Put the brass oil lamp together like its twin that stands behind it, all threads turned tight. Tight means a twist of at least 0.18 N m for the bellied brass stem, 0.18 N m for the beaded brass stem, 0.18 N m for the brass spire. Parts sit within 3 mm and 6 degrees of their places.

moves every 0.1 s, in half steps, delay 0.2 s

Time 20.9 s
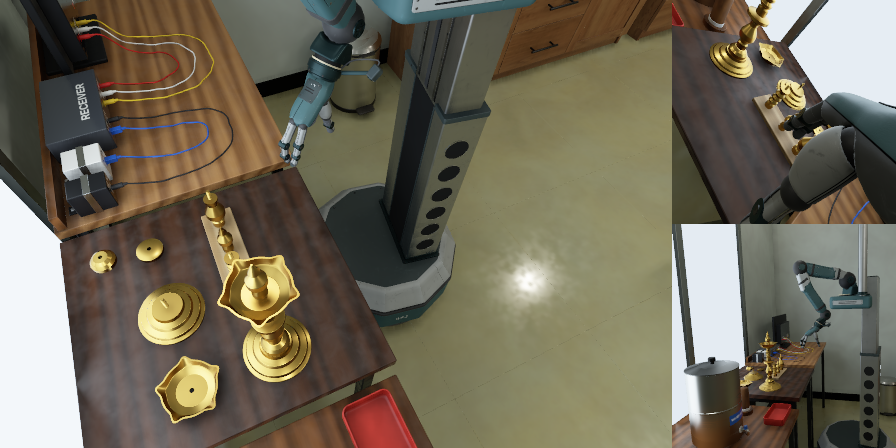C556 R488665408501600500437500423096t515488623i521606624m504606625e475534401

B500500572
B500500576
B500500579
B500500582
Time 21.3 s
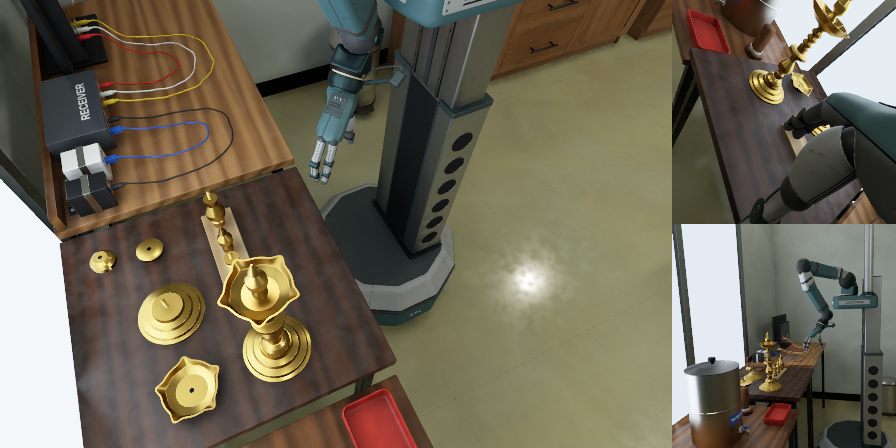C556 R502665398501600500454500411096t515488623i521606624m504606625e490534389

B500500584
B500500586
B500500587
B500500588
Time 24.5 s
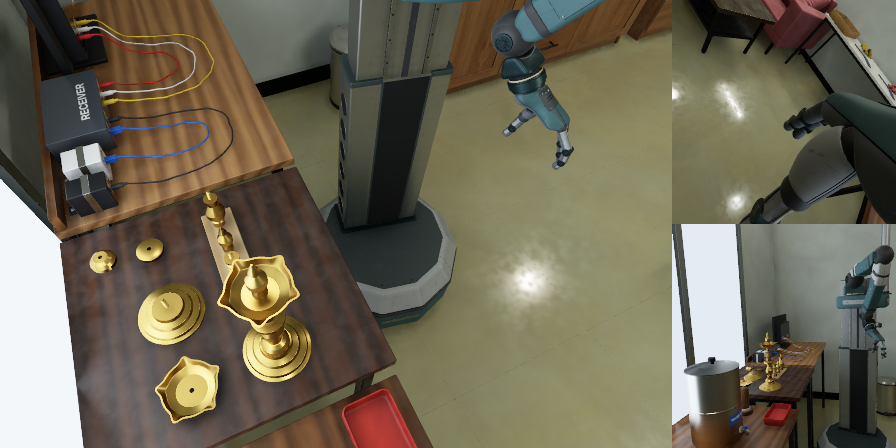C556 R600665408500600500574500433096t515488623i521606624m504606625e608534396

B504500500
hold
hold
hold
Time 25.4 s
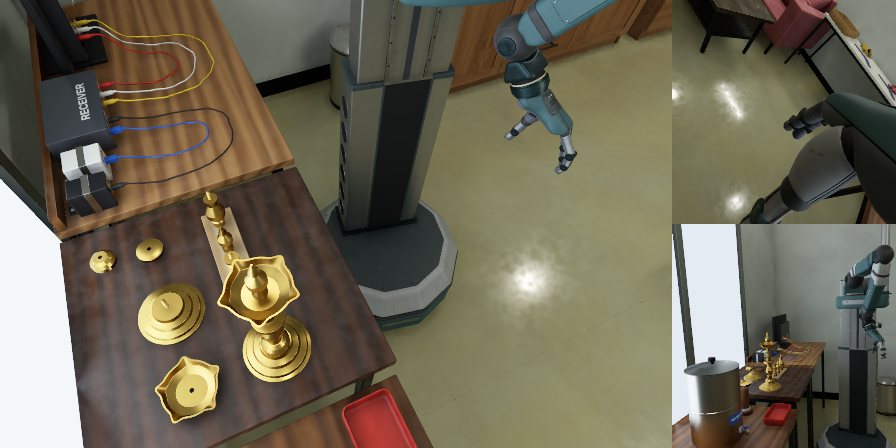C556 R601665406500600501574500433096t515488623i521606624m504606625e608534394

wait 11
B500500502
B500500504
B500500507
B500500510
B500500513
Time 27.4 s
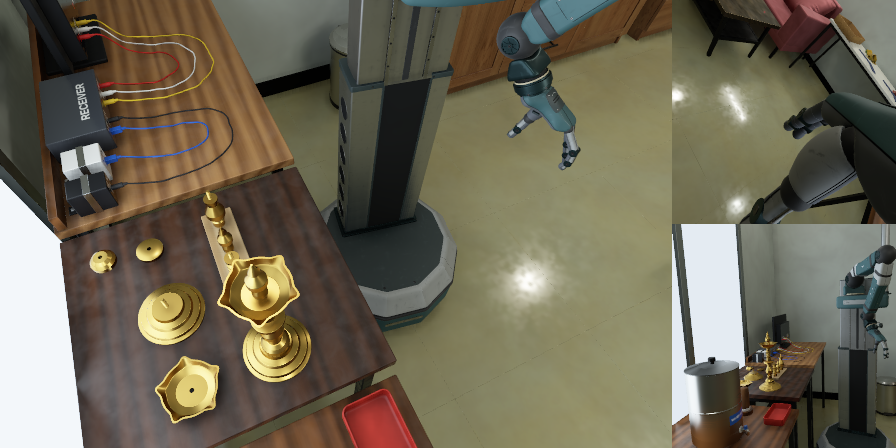C556 R603665408500600501576500436096t515488623i521606624m504606625e611534396

R500500500 B502500522
B502500522
B502500519
B500500512
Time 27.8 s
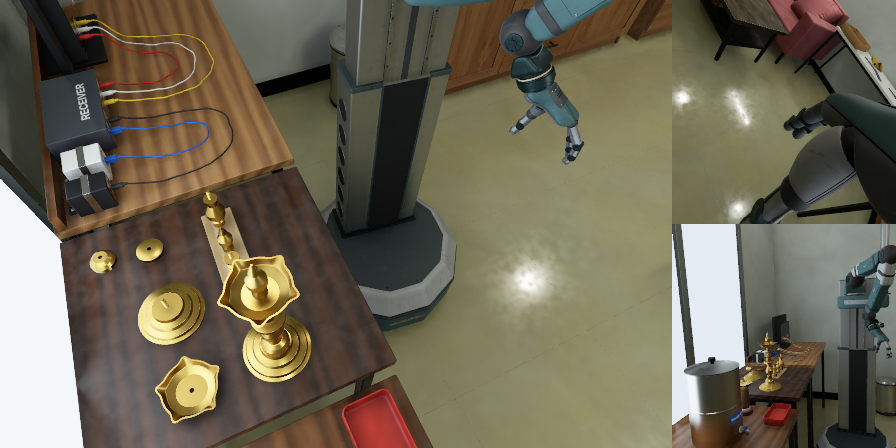C556 R606665412500600500580500440096t515488623i521606624m504606625e614534400

B499500508
B498500507
B499500506
hold
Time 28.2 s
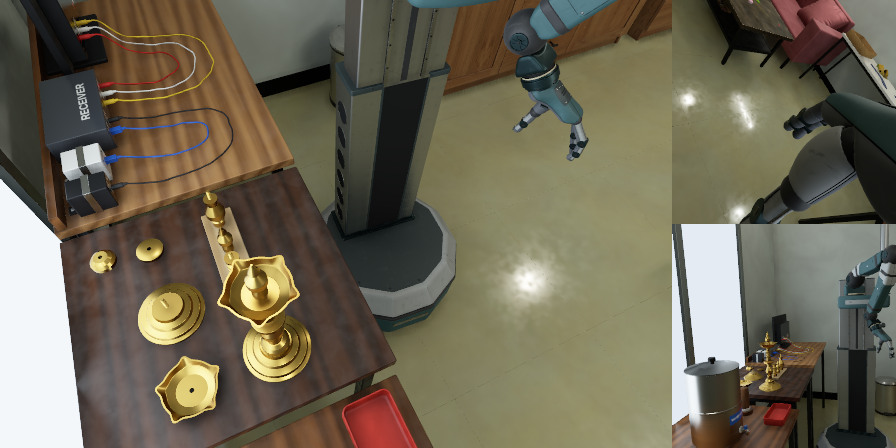C556 R607665413500600501582500442096t515488623i521606624m504606625e616534402

hold
hold
hold
B500500500
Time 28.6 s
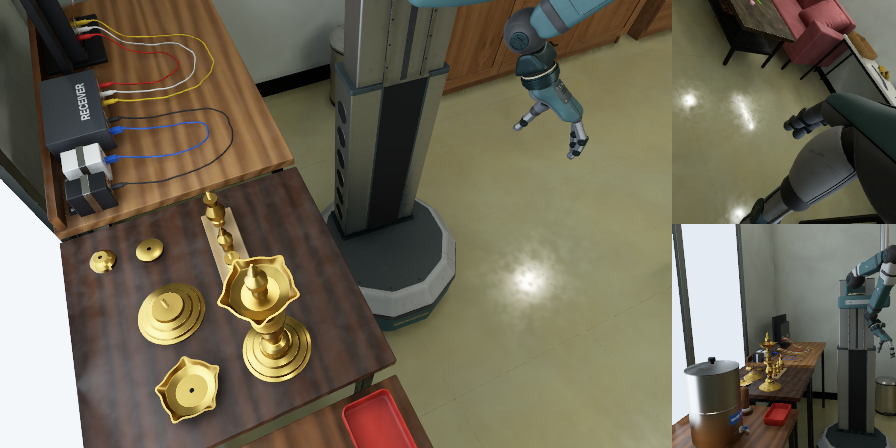C556 R608665414500600501582500443096t515488623i521606624m504606625e617534403

hold
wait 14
B502500500
B504500500
B505500501
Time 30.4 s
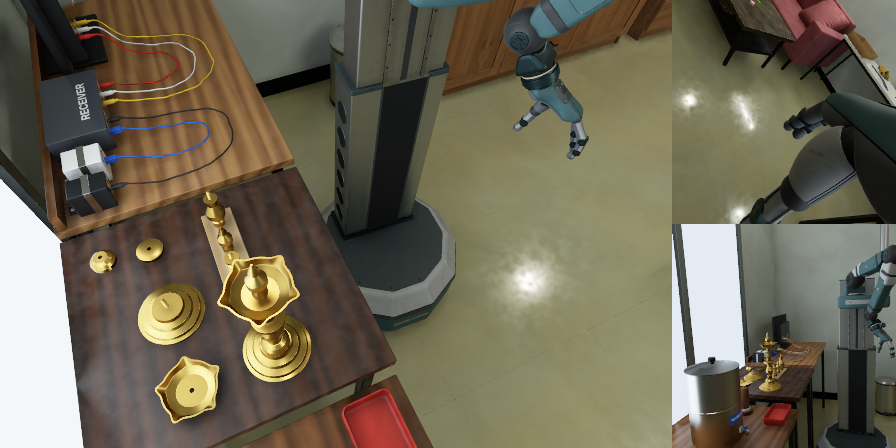C556 R608665414500600501582500443096t515488623i521606624m504606625e617534403

hold
hold
hold
B500500500
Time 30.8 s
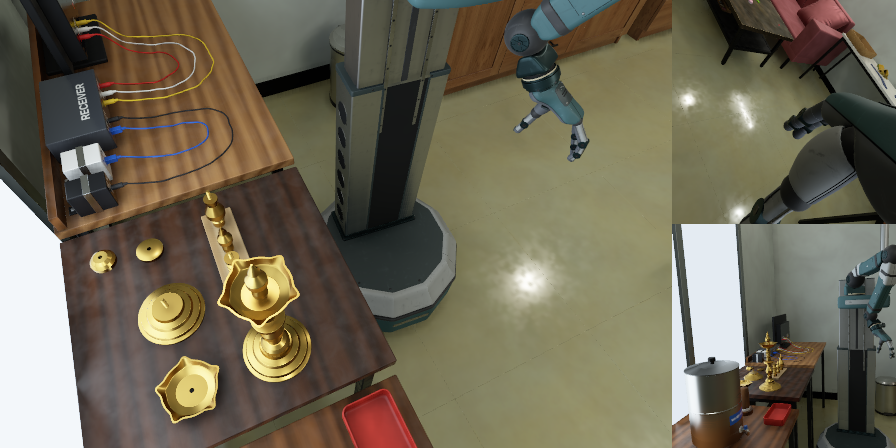C556 R608665413500600501582500442096t515488623i521606624m504606625e617534402

hold
hold
hold
hold
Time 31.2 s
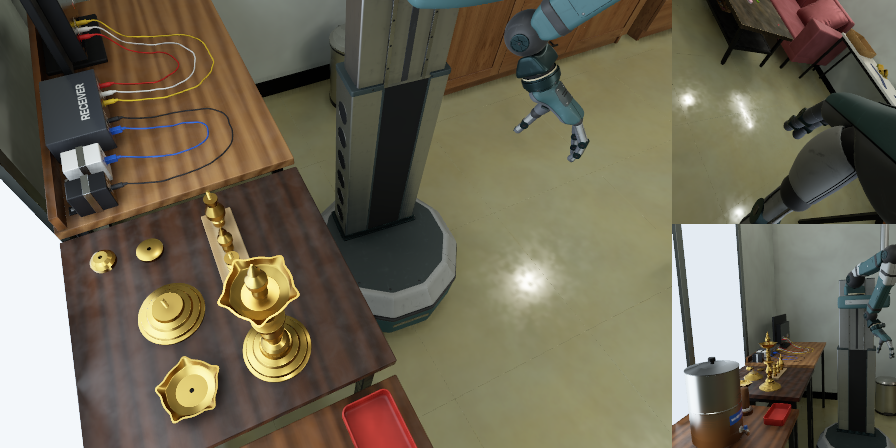C556 R608665412500600501582500442096t515488623i521606624m504606625e617534401

hold
hold
hold
hold
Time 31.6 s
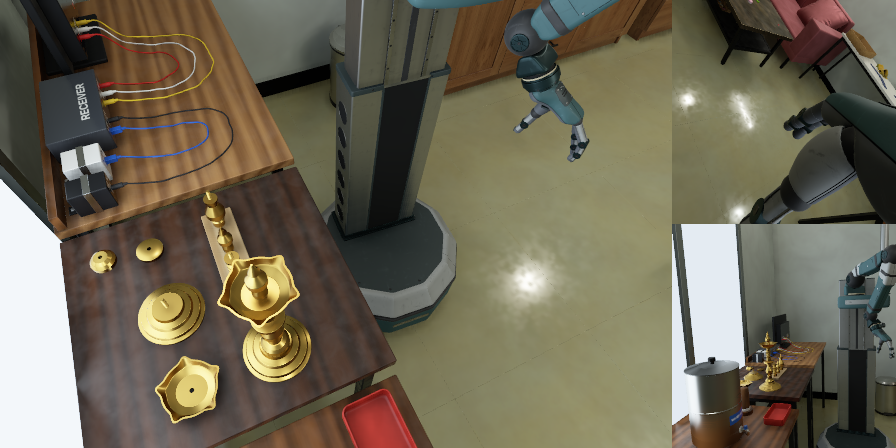C556 R608665412500600501582500442096t515488623i521606624m504606625e617534401

hold
hold
hold
hold
hold
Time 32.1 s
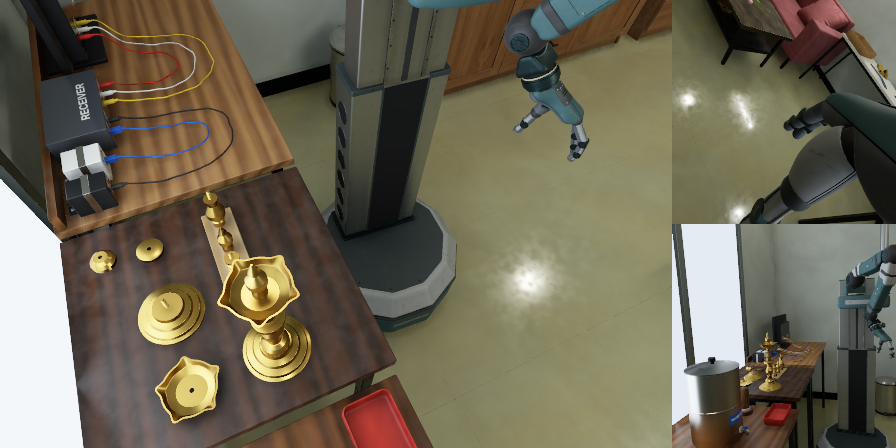C556 R608665413500600501582500442096t515488623i521606624m504606625e617534401

hold
B500500499
B499500493
B498500483
B496500469
R499500498 B492500453
B490500445
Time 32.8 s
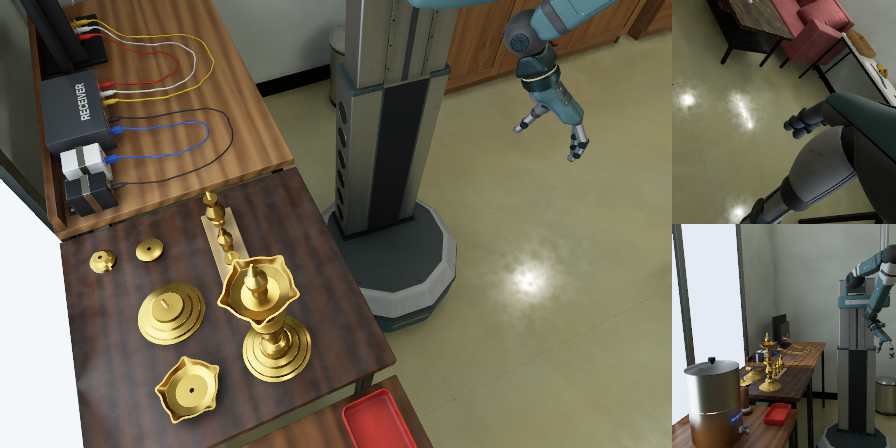C556 R607665412500600501581500442096t515488623i521606624m504606625e616534401

B491500441
R500500500 B491500435
B491500429
B490501424
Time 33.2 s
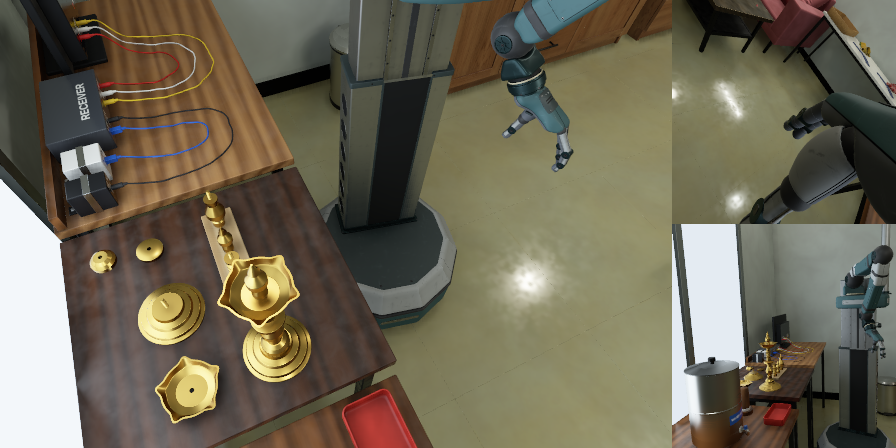C556 R598665406500600500572500430096t515488623i521606624m504606625e605534394

B489501420
B489501418
B489501418
B489501420
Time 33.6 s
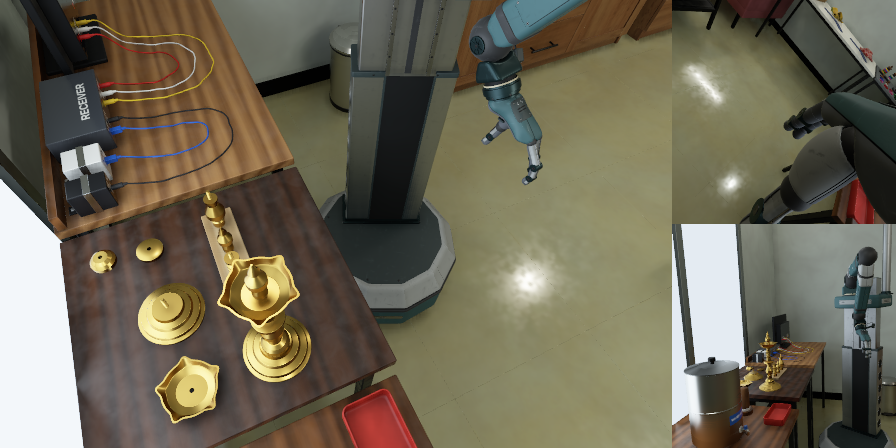C556 R583665400500600500555500416096t515488623i521606624m504606625e588534386

B489501424
B490501429
B491501435
B492500443
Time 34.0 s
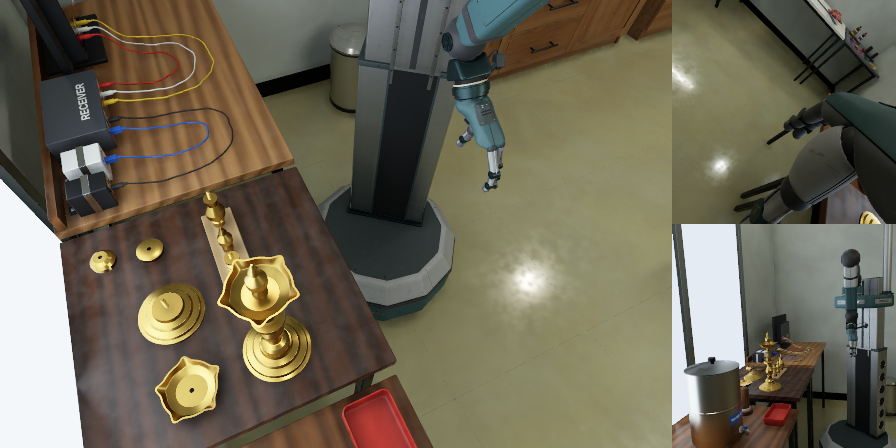C556 R567665397500600500534500406096t515488623i521606624m504606625e568534383

B494500453
B495500463
B496500473
B498500484
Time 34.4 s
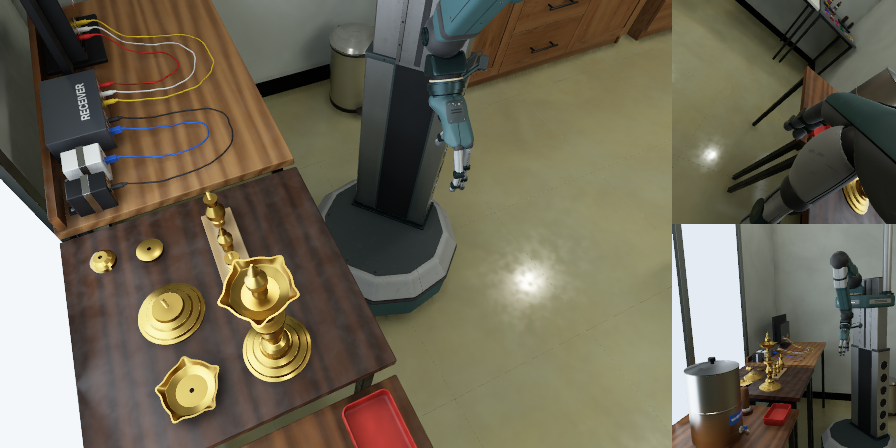C556 R554665397501600500517500401096t515488623i521606624m504606625e553534383

R501500502
hold
hold
hold
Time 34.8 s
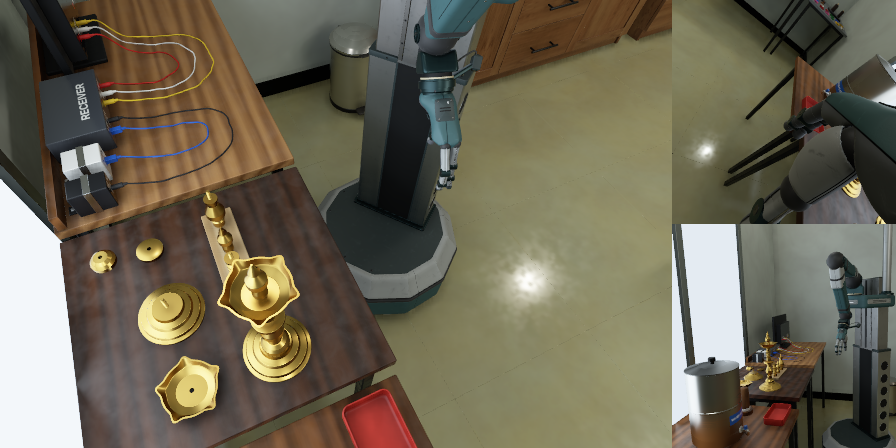C556 R550665398501600500512500401096t515488623i521606624m504606625e548534383

hold
B500500503
B500500510
B500500520
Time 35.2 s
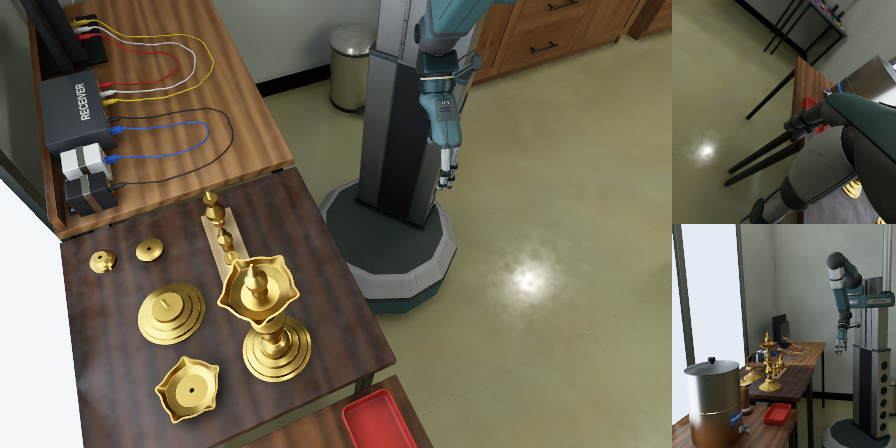C556 R550665398501600500512500401096t515488623i521606624m504606625e548534383

B500500531
B500500539
B500500547
B500500555
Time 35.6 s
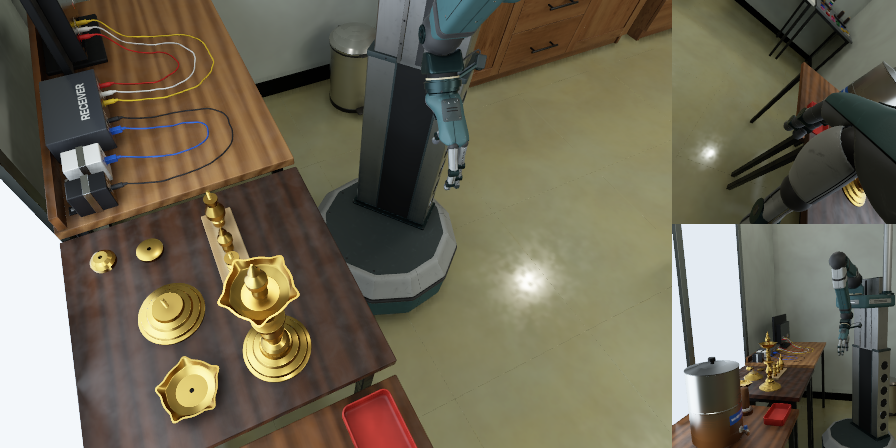C556 R555665398501600500517500401096t515488623i521606624m504606625e553534384

R503500501 B500500562
B500500568
B500500573
B500500578
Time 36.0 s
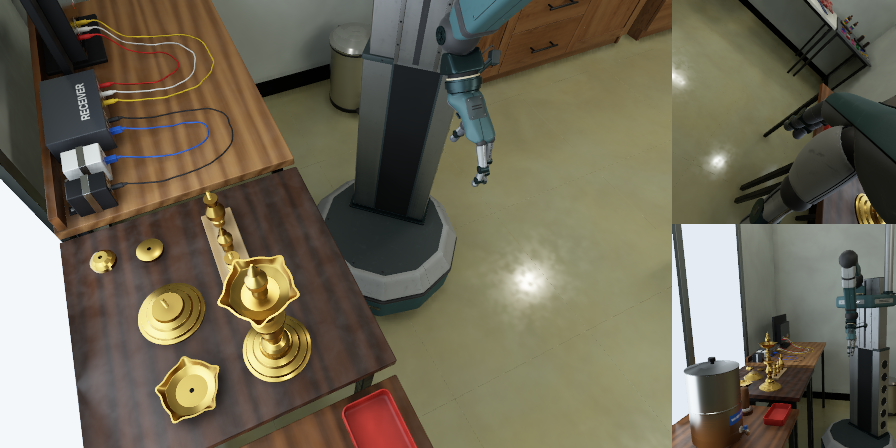C556 R567665401501600500532500405096t515488623i521606624m504606625e568534386

B500500580
B500500583
B500500584
B500500585
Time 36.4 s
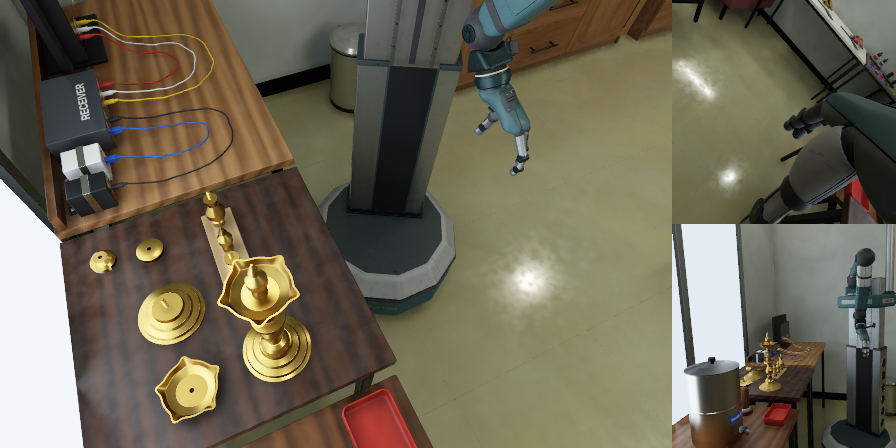C556 R584665408501600501552500415096t515488623i521606624m504606625e588534394

B500500584
B500500582
B500500579
B500500575
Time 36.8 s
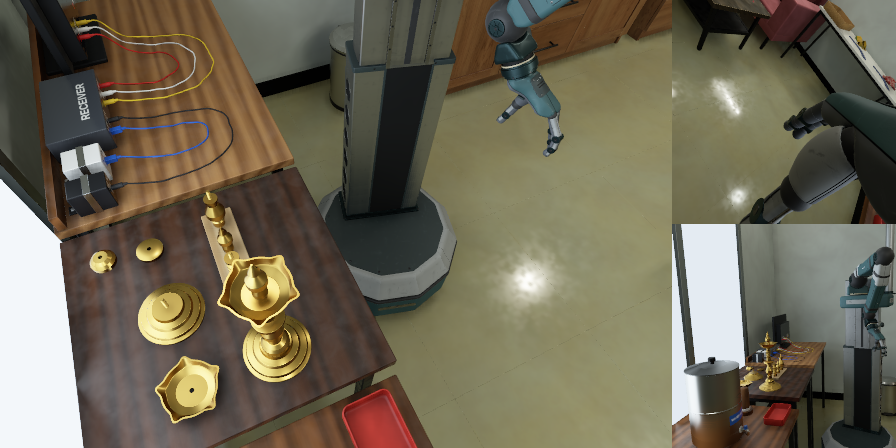C556 R600665419500600501572500430096t515488623i521606624m504606625e608534407

B500500570
B500500563
B500500557
B500500550
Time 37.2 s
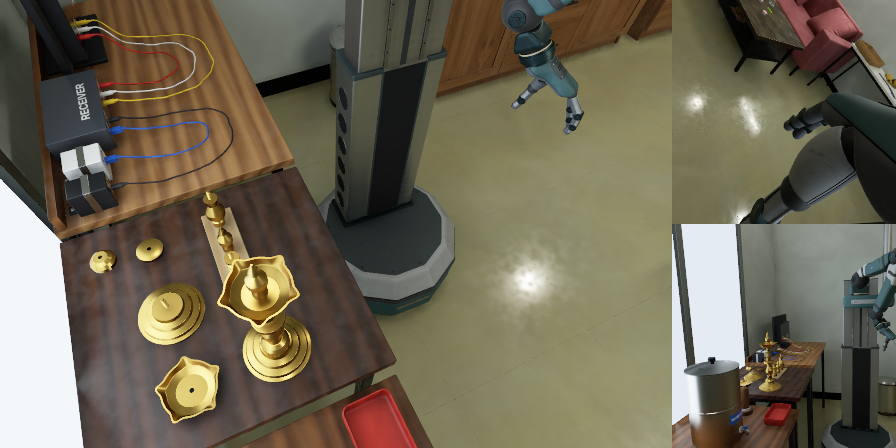C556 R612665433500600501585500448096t515488623i521606624m504606625e622534423

B500500542
R499500498 B500500533
B500500524
B500500514
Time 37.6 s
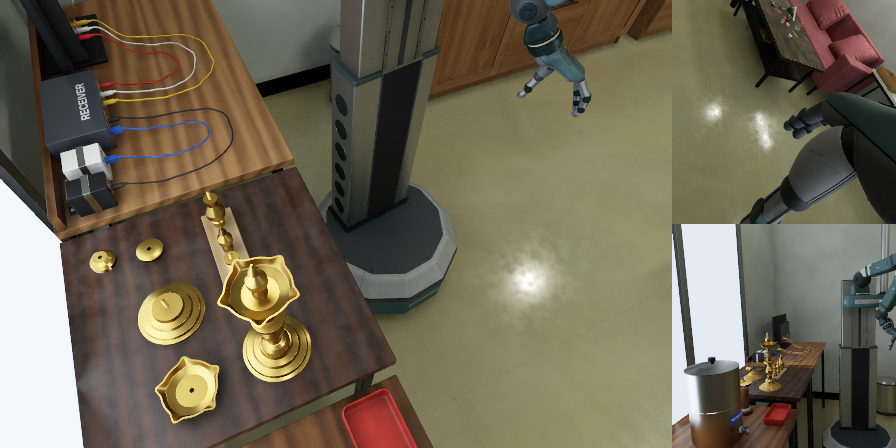C556 R618665444500600501592500461096t515488623i521606624m504606625e629534435

B501500505
B505500494
B513500481
R501500497 B522499467
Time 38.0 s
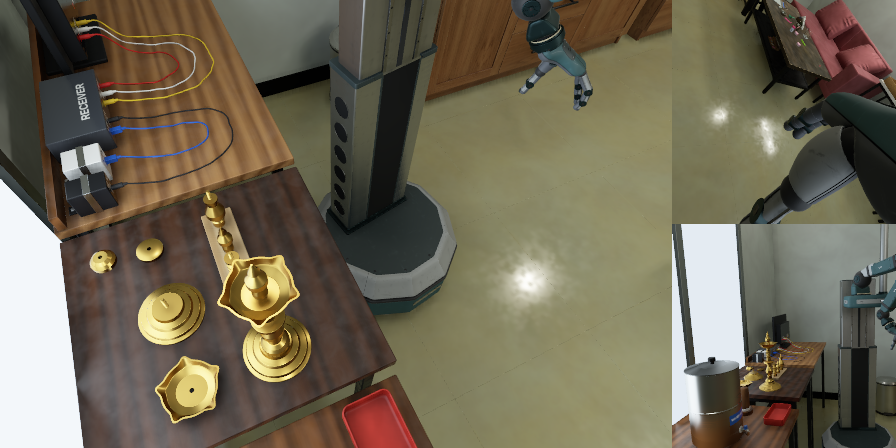C556 R620665447500600501594500466096t515488623i521606624m504606625e631535439

B530499455
R500500496 B537498446
R499500498 B543497438
B548497430
